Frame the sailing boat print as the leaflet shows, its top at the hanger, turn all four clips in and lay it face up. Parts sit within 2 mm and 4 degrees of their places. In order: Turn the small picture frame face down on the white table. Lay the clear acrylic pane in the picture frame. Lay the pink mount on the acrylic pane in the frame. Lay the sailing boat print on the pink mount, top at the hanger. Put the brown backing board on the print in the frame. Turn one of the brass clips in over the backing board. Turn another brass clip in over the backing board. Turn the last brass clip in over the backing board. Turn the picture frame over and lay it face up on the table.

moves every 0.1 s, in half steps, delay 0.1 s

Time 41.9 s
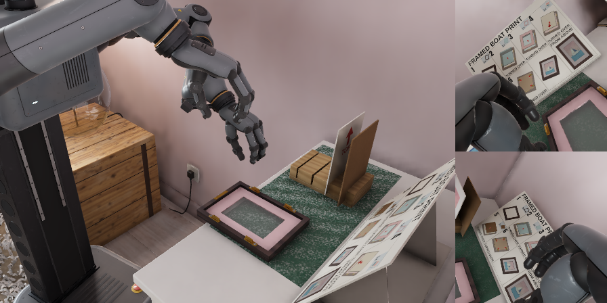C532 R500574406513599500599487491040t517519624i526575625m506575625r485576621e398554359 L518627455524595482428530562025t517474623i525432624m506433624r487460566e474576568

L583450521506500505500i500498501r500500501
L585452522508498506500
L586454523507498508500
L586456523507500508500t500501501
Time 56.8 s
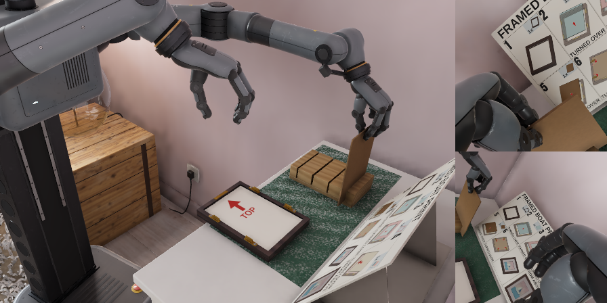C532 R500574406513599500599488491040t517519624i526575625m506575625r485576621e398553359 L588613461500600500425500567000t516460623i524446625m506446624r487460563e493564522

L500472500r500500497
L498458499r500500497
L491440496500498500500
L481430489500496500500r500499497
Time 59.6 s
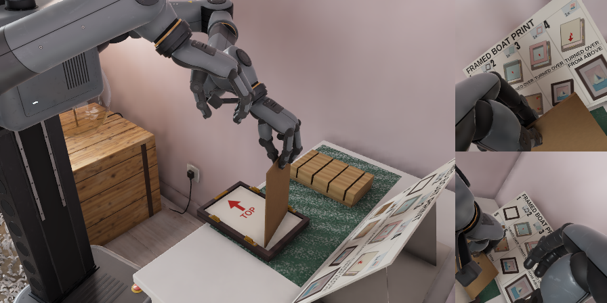C532 R500574406513599500599487491040t517519624i526575625m506575625r485576621e398553359 L531611424514599491414517547000t517460623i524446625m506446624r486457557e492562531

L510502493497526496500
L516500494495530496500
L514500498495530496500
L506500501495518496500
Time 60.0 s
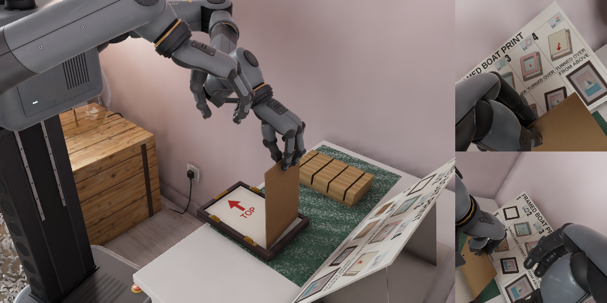C532 R500574406513599500599488491040t517519624i526575625m506575625r485576621e398553359 L534612423515598486426521564000t517460623i524446625m506446624r486457557e491562535

L498502504495506496500
L495502502
hold
hold
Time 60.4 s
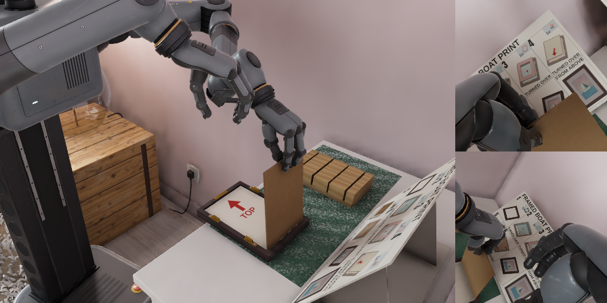C532 R500574406513599500599487491040t517519624i526575625m506575625r485576621e398553359 L534612423517597484428523566000t517460623i524446625m506446624r486457557e491563536

hold
L496500505497500496500t504481493i499512495m500508496
L489502510494500493500t500499500i500501500m500501500
L483504517491500491500t500501500i500499500m500499500
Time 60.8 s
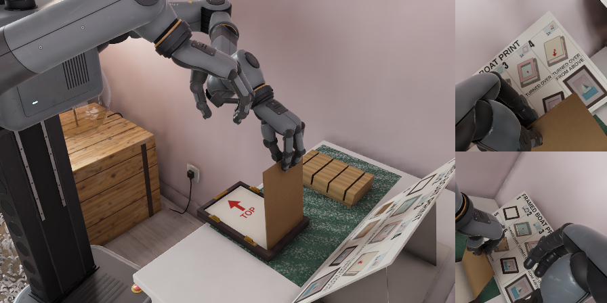C532 R500574406513599500599488491040t517519624i526575625m506575625r485576621e398553359 L533612424518597483429525565000t517461623i524446625m506446624r486457557e491564537

L480506519490500489500t500501500i500498500m500498500
L475508519490500489500t500501499i500498499m500498499
L475508521493500492500t500502499i500498499m500497499e488508530
Re502502501 L471510524495500496500t500508499i501491499m500492500r500501504e489502528
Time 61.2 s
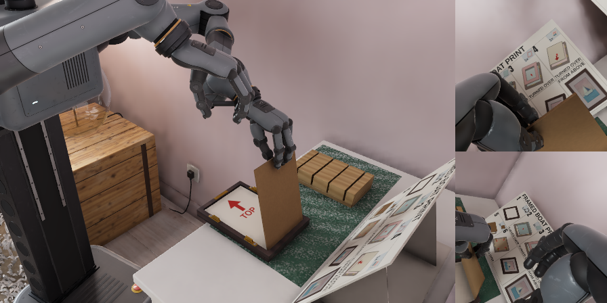C532 R500574406513599500599488491040t517519624i526575625m506575625r485576621e398553359 L528614428526593475431536563003t517463623i524443625m506443624r486457557e488567545

L468514527t500513500i501486500m500487501r500502506e489500528
L463522531t500517501i502483500m500483501r500502507
L462526533m500489500r500502506
L462536535m500494500r500501504
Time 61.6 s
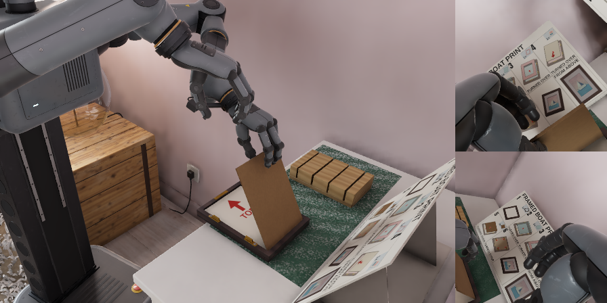C532 R500574406512599500599488491040t517519624i526575625m506575625r485576621e398554360 L521618434527593475431537563037t517480624i526427625m506427624r487459564e485568552

L462542533501500503500
L467544529503498504500
L470546526
L474550523
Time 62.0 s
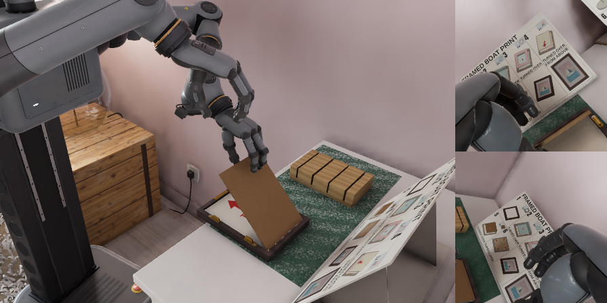C532 R499574406513599500599488491040t517519624i526575625m506575625r485576621e398554360 L514626440526593476431536562041t516483624i526425624m506425624r487460566e483571556

L477550520502500501500
L482550514
L486552511501498503500t501499499e496520498
L489550510
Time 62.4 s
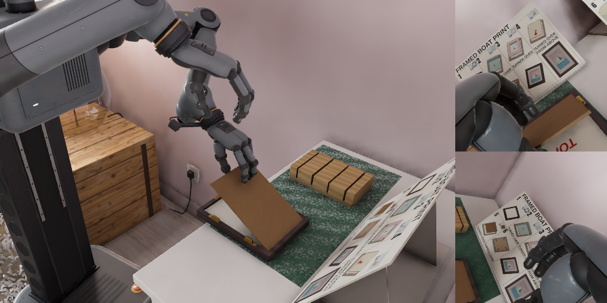C532 R499574406513599500599487491040t517519624i526575625m506575625r485576621e398554360 L509638444526594477430535562041t516483624i526425624m506425624r487460566e481576558

L489546508
L489546510t500499500
L489542508
L492532507
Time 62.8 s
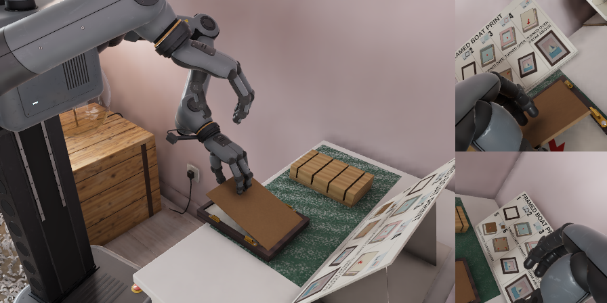C532 R500574406513599500599487491040t517519624i526575625m506575625r485576621e398554359 L507648446526594477429534562041t517482623i526425624m506425624r487460566e480581558

L492520507t500499500
L489510510
L486502511
L484498515
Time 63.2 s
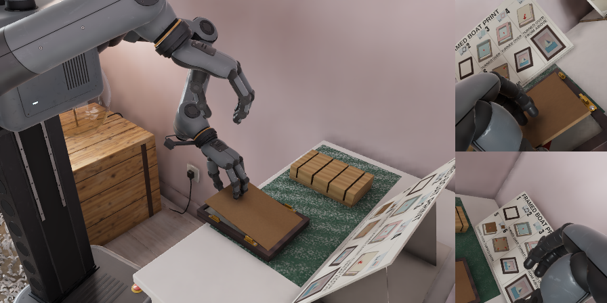C532 R500574406513599500599488491040t517519624i526575625m506575625r485576621e398554359 L505652448526594477429534562040t517482623i526425624m506425624r487460566e478584559

L483496517
L489496510
hold
hold
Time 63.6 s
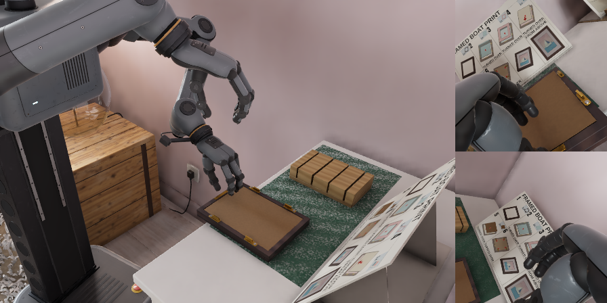C532 R499574406513599500599487491040t517519624i526575625m506575625r485576621e398554359 L502651451526594477430535562040t517481623i526425624m506425624r487460566e477583562

hold
R509518509 L500482500
R520540518498498499500 L507466499500504500500e505468504
R529562527498494499500 L533464496501520498500
R535576530501494498500 L559472492499536497500
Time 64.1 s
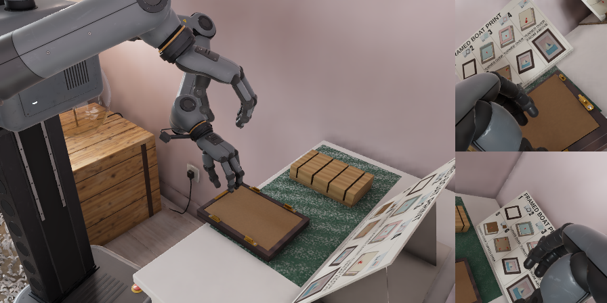C532 R502578408513599500599487491040t517518624i526575625m506575625r485576621e400555360 L503648451525594477430534563040t517481623i526425624m506425624r487460566e477580562

R538584533501494498500 L578486490496546498500
R538586533499492497500 L579500491495548497500
R538586533499492497500 L562516496496538498500
R536586532499494497500 L540526499498526499500
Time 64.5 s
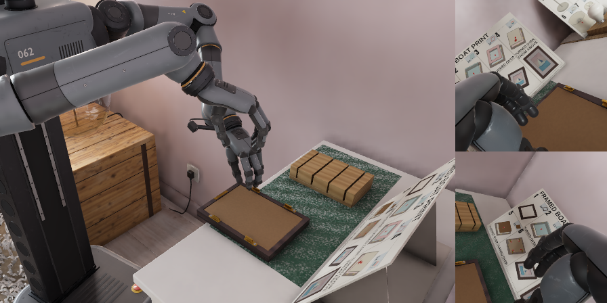C532 R511598416514599500599486497040t517518624i526575625m506575625r485576621e408564365 L519645448518593468456537582040t517481623i526425624m506425624r487460566e478576563

R534584531499494497500 L521518499
R534586531501494498500
R534586531502494496500 L500500500500500500500
R534586531500494496500
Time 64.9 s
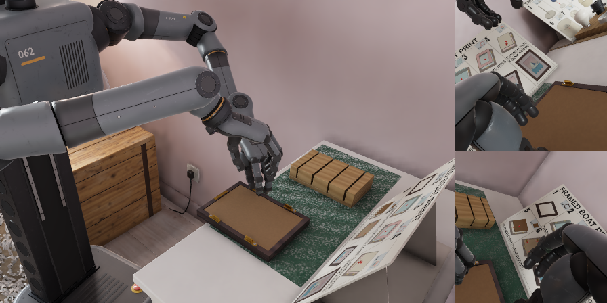C532 R518614422514599500599486501040t517518624i526575625m506575625r485576621e413571369 L523648448516593466463537585040t517481623i526425624m506425624r487460566e478580562

R532588530499494497500e527546537
R533588529499494497500e525548541
R531586528499494497500e523544541
R528582524501496498500
